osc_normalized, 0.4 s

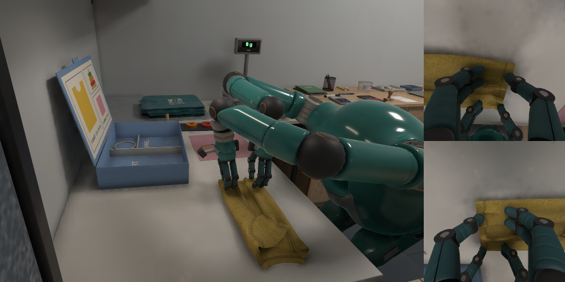R 435 -5 789, 11 1 -99, 0 100 1, 33, tips 0 -26 146, 12 24 147, -12 24 147. L 527 -11 791, -12 1 -99, 0 -100 -1, 33, tips 0 25 145, 12 -24 147, -12 -24 147. Base. Camera 777 671 1243, -25 -88 -40, -97 26 4

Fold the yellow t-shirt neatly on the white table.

[0.003, 0.001, -0.038, 0.000, 0.000, 0.000, 0.49, 0.000, 0.000, 0.000, 0.000, 0.000, 0.000, 0.000, 0.000, 0.000, -0.009, -0.001, -0.039, 0.000, 0.000, 0.000, 0.48, 0.000, 0.000, 0.000, 0.000, 0.000, 0.000, 0.000, 0.000, 0.000, 0.000, 0.000, 0.000]
